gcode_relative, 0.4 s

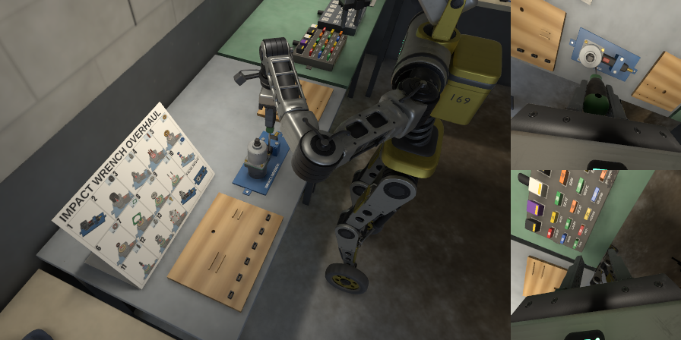R 329 -430 190, 0 0 -100, -77 -64 0, 46. L 383 264 244, 1 0 -100, 19 -98 0, 32. Base. Camera 126 927 911, 26 -56 -79, -91 -42 0

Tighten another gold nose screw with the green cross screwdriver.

T2 G91 G1 X-0.1 Y0.0 Z-0.1 A0.0 B0.1 C-44.3 S0.0
